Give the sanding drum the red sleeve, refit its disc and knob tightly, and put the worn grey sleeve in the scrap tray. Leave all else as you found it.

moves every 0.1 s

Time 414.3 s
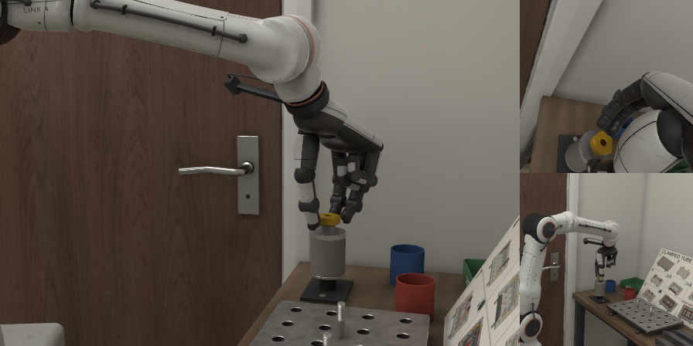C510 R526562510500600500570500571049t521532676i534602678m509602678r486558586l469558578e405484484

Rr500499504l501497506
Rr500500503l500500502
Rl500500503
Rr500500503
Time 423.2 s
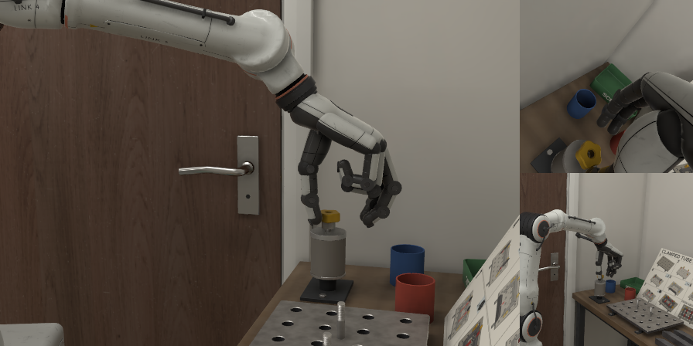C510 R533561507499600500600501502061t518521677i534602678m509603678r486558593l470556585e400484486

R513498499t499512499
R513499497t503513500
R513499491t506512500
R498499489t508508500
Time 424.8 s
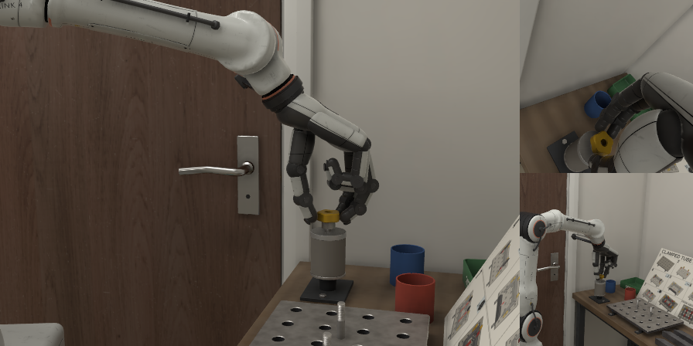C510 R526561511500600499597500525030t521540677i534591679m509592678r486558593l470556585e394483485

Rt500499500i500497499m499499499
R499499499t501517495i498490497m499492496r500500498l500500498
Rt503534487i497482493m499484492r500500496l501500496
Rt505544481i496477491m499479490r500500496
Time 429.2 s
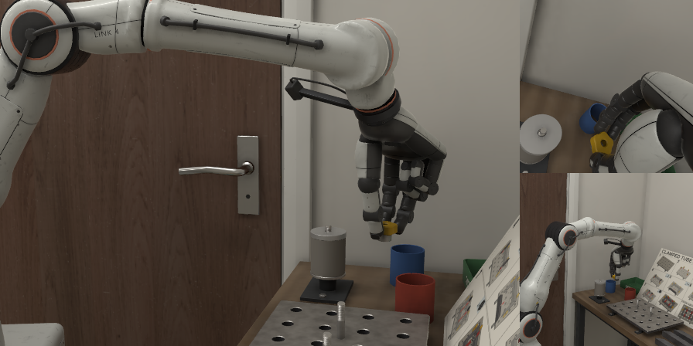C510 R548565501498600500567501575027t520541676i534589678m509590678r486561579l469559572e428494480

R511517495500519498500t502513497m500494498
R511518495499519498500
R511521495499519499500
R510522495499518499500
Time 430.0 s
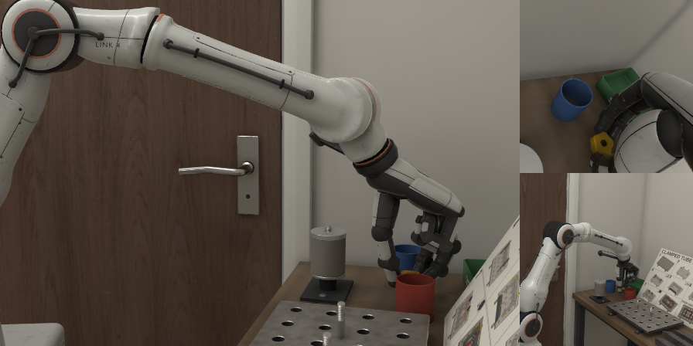C510 R557584498499600501595500532027t521541676i534589678m509590678r486561579l469559572e428493483

R499515500
R499509500t501511497i499493498m500496498
Rt501509498i499494498m500497499
hold
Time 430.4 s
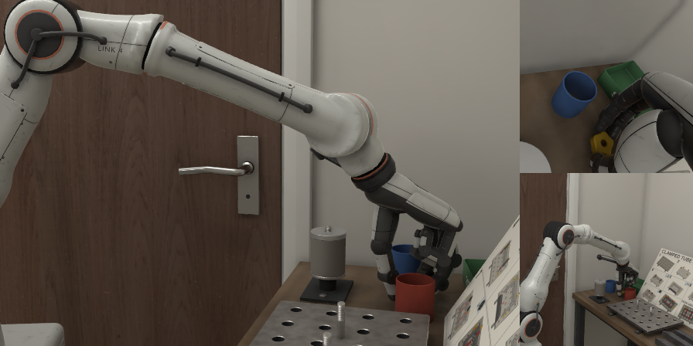C510 R557588498500600500595500530027t521541676i534589678m509590678r486561579l469559572e429494483

Rm500496499
Rt501508498i499495499m500497499
Rt500503500i500498500m500499500
Rt500499500i500501500m500501500
Rt500499500i500501500m500502500
Rt500498500i500502500m500502500
Rt500498500i500502500m500502500
Rt500495500i500507500m500506500r500499502l500499502
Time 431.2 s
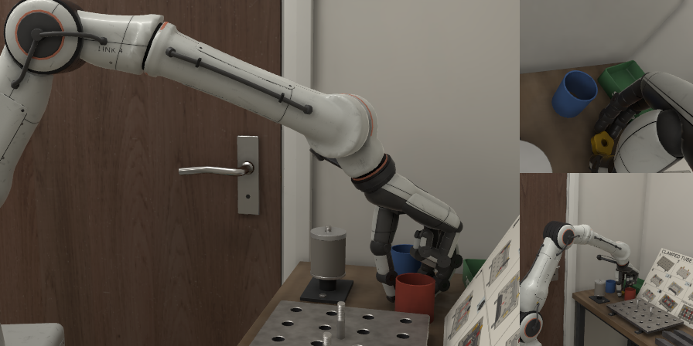C510 R557589498500600500595500530033t520538676i535591678m509593678r486561579l469559572e429494483

Rt501490500i499513500m500511500
Rt501486500i499516500m500515500r500499507l501497507
Rt501483500i499517500m500516500r500496507l501499504
Rt500489500m500511500r500498508l501498507
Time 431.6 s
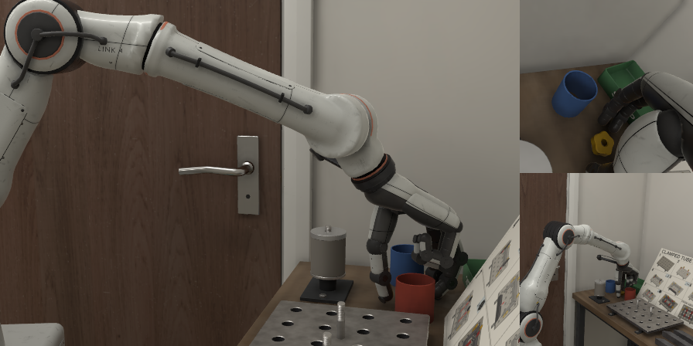C510 R557589498500600500595500530066t521523677i534610679m509609678r486558586l469557578e429494483

Rt500495500r500501505l501499506
Rr500501505l501499505
hold
Rr500499502l501500501
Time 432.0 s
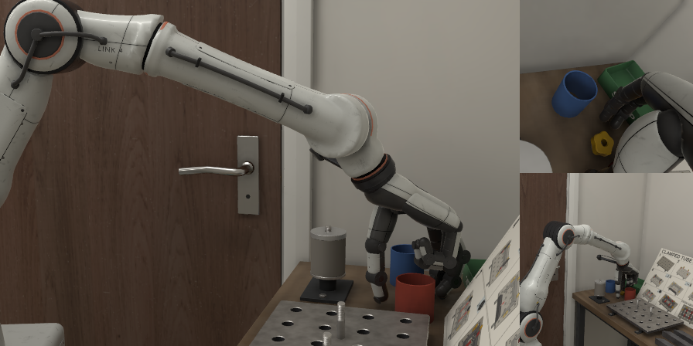C510 R557589498500600500595500530076t521517677i533615678m509615678r486558593l470555584e429494483

Rr500499501
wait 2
R499496500
R499487500
R498476499500501500500
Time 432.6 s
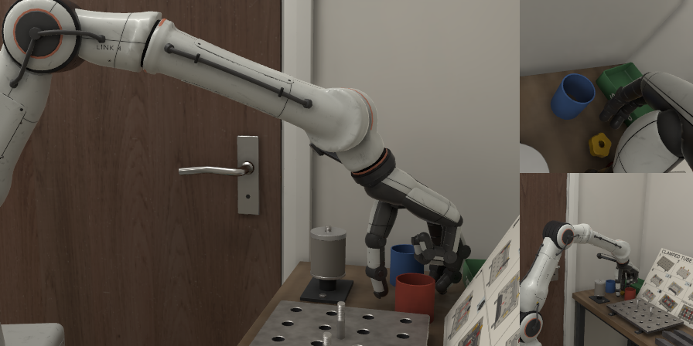C510 R557585498500600500595500530076t521518677i533615678m509615678r486557594l470555584e428493483

R495468497502505500500
R491465495505510501500
R486467493507514502500
R481471492507516502500
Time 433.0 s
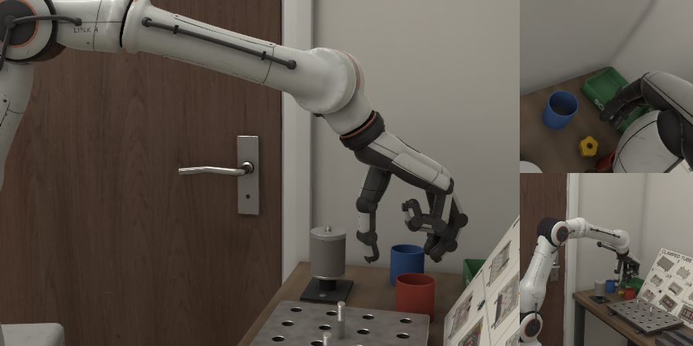C510 R552571496499600508599500514076t521518677i533615678m509615678r486557594l470555584e421490483

R478477491507517501500
R477481492507517501500
R476485493508517501500
R476487493508517500500
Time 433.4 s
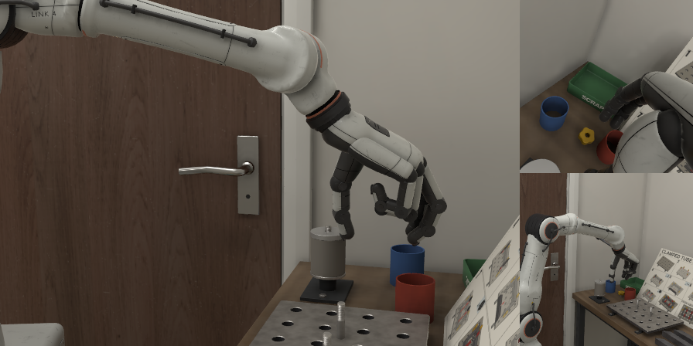C510 R543564494503598520599499487076t521518677i533615678m509615678r486557594l470555584e408485483

R475489494507517499500
R476491496507516499500
R476492498507516499500
R476493498507517499500
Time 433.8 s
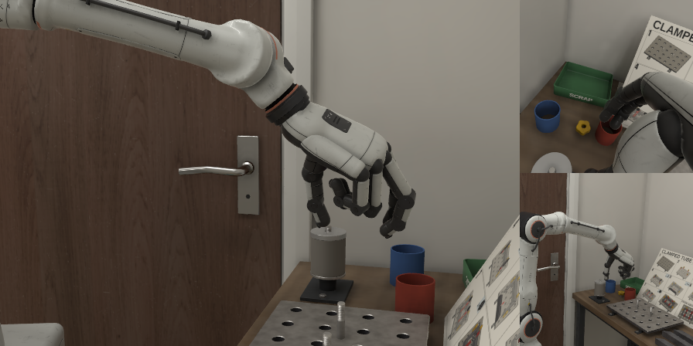C510 R533559493513595530593499463076t521518677i533615678m509615678r486557594l470555584e393483484

R477495500506517498500
R478497502506517497500
R478498504506516497500
R479499504505516497500
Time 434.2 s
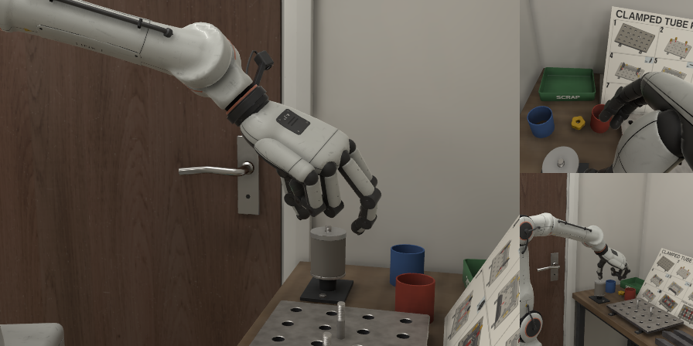C510 R524558494526590534580500440076t521518677i533615678m509615678r486557594l470555584e379482483

R480500506505517496500
R482501508505517496500
R483503510505516496500
R484504511505516495500
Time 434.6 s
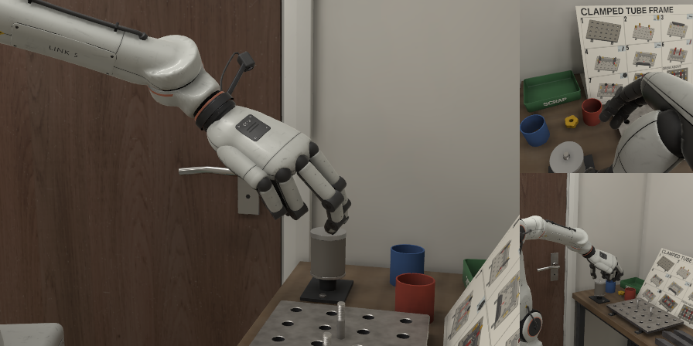C510 R517558498542585533562500422076t521518677i533615678m509615678r486557594l470555584e369484481

R486506512504517494500
R488507514504517494500
R491509516504517494500
R495512516503516494500
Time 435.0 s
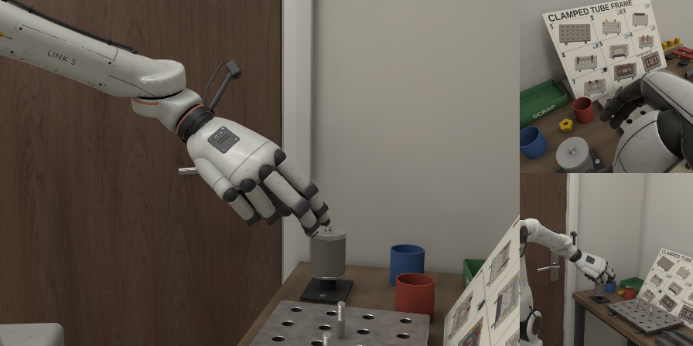C510 R514561503558578525539500408076t521518677i533615678m509615678r486557594l470555584e369484477

R502517517503516493500
R508521517502515493500
R515523514501511496500
R520522510501506498500
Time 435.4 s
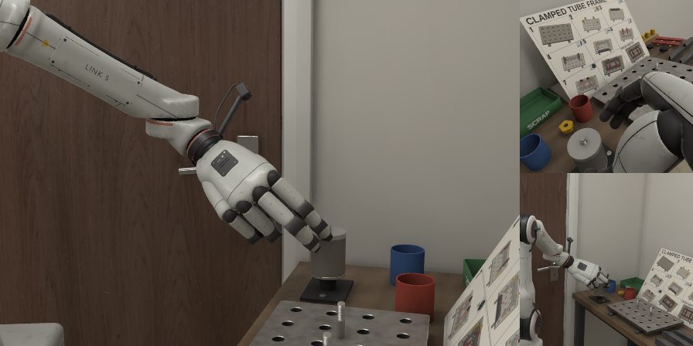C510 R519569509568572514521500402076t521518677i533615678m509615678r486557594l470555584e383482483

R521520505501503499500
R517515503
R509508501
hold
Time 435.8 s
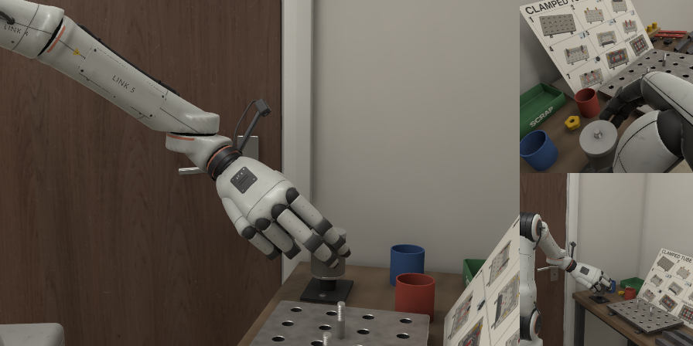C510 R525575510569571513519500402076t521518677i533615678m509615678r486557594l470555584e393483488

hold
hold
hold
Rt500506500i500495500m500494500
Rt500511500i500489500m500489500
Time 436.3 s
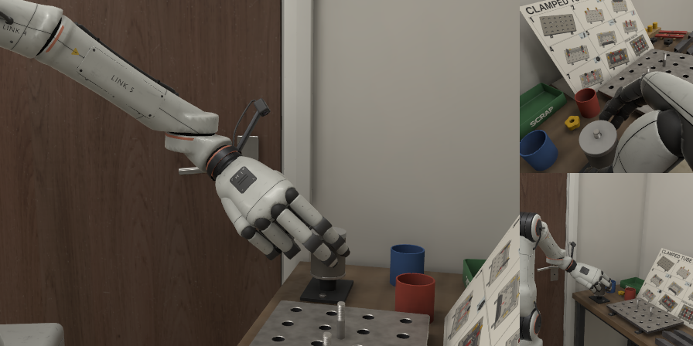C510 R525574510569571513519500402069t521521677i533612679m509611678r486557594l470555584e393483488

Rt500512500i500488500m500488500
Rt500511500i500488500m500489500
Rt500508500i500493500m500495500
Rt500499500i500498500m500499500
Rt501504499i500496499m500498499r500500499l500500499
Rt501510498i499494498m500495498r500500496l500500496
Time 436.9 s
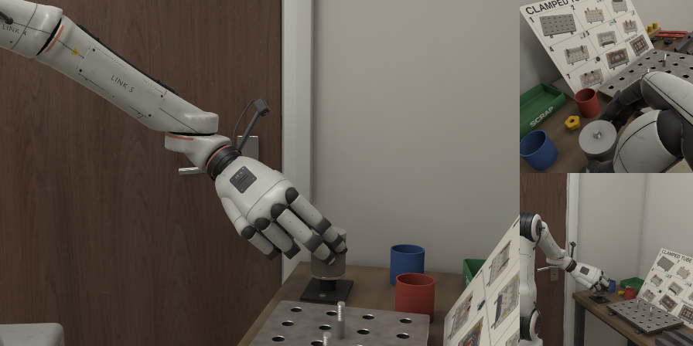C510 R525574510569571513519500402051t521529677i534601679m509601678r486557593l470555584e393483488

Rt501515497i499493498m500494498r500500496l501501496
Rr500500496l501501496
Rt501515497i500491498m500492498r500500496l501501496
Rr500500496
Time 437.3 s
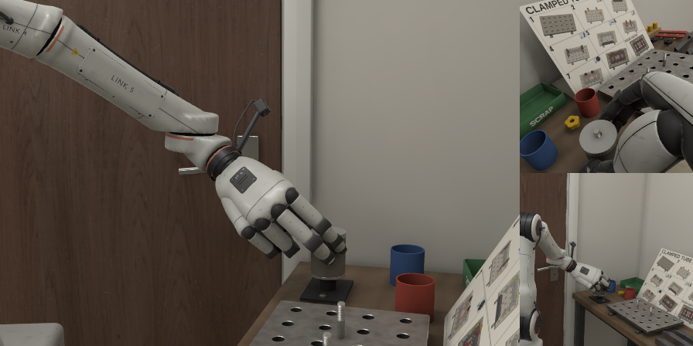C510 R525574510569571513519500402048t521531676i534600678m509600678r486557588l470556579e393483488

Rr500501496l500501497
R500499500r500501496l500501497
hold
Rr499501497l500501497
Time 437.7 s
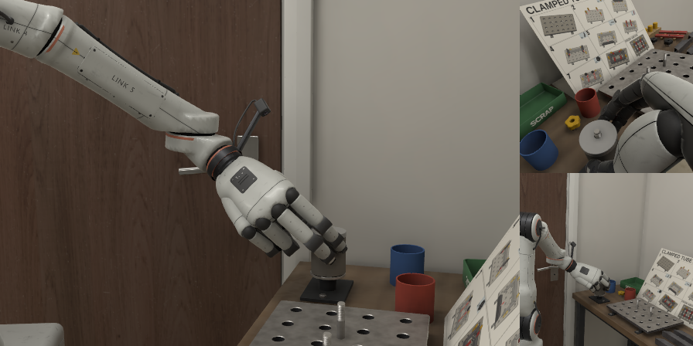C510 R525574510569572513519500402048t521530676i534599678m509599678r486558583l470558575e393483488

hold
Rr499502498l500501498
R499494500
R499483500
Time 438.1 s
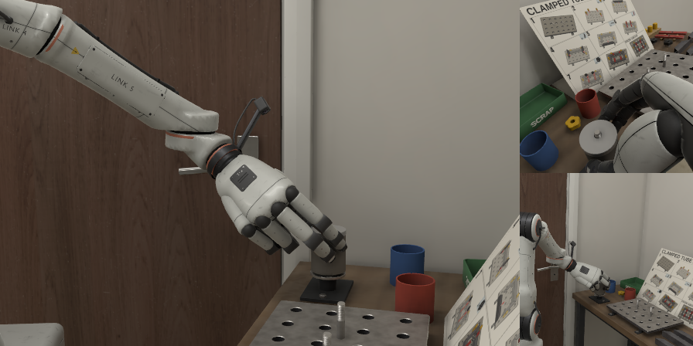C510 R525573510569571513519500402047t521531676i534599678m509599678r486560580l469559572e393483488

R499471500r500502499
R500462500
R500458499
R499461498
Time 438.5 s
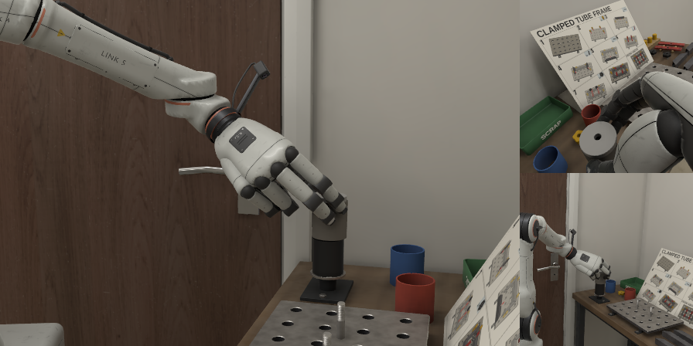C510 R525557510569572513519500402047t521531676i534599678m509598677r486561580l469559572e387482485

R496473489500502500500
R492487475500504500500
R488500462500506499500t503515498i498491499m500495499
R486510455500506499500
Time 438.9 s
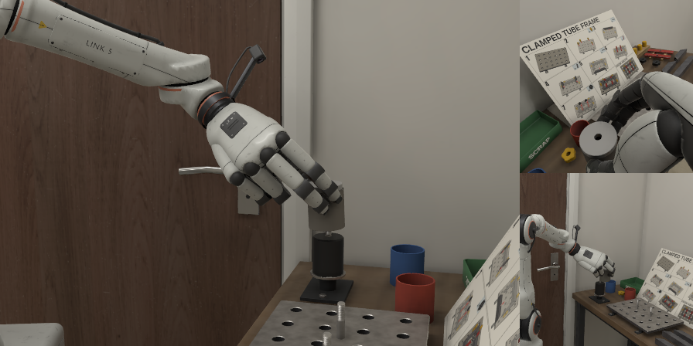C510 R521553498569572509513500401047t521531676i534600678m509598678r486561580l469559572e381482482

R485517453500506499500
R484521453500507500500
R484524455500507500500
R486527458499507500500
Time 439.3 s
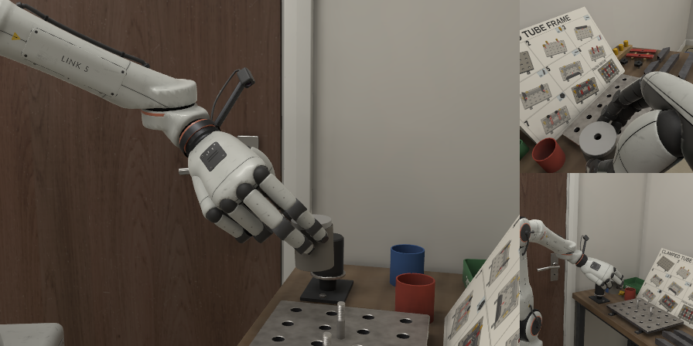C510 R514563479570571504505501400047t522531677i534600679m509598678r486561580l469559572e373483480

R488529466499506500500
R492528477499505500500
R496523488
R498518496
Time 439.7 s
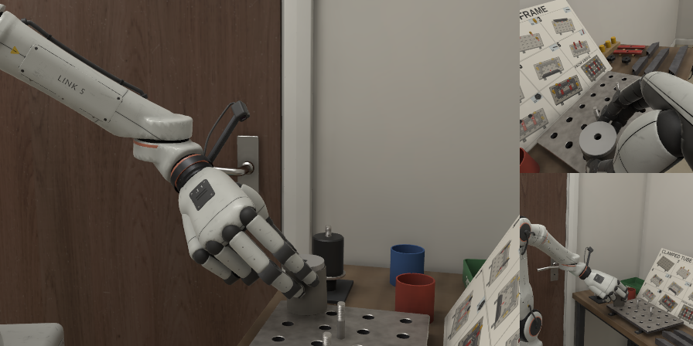C510 R511574470570571500500500400047t522531677i534600679m509598678r486561580l469559572e374483481

R499512499
R499505500500501501500
hold
hold
